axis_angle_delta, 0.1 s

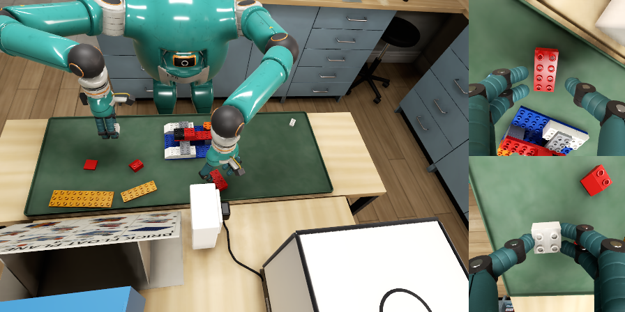R 481 -220 101, -1 0 -100, 100 -2 -1, 25, tips 0 -21 144, 12 21 146, -12 21 146. L 637 73 65, -1 0 -100, 43 -90 0, 41, tips 0 30 146, 12 -29 147, -12 -28 146. Base. Camera 1027 -29 778, -52 18 -83, 15 98 12

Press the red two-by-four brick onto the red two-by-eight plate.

right position: 0.0 0.0 0.0; gripper: 1.0; thumb: 0.0 3.0 -1.4; index: 0.0 -2.5 -1.1; middle: 0.0 -2.5 -1.1
left position: 0.0 0.0 0.0; rotation: -0.06 -0.63 -0.78 0.7; gripper: 4.0; thumb: 0.0 0.0 0.0; index: 0.0 0.0 0.0; middle: 0.0 0.0 0.0
base: 0.0 0.0 0.0
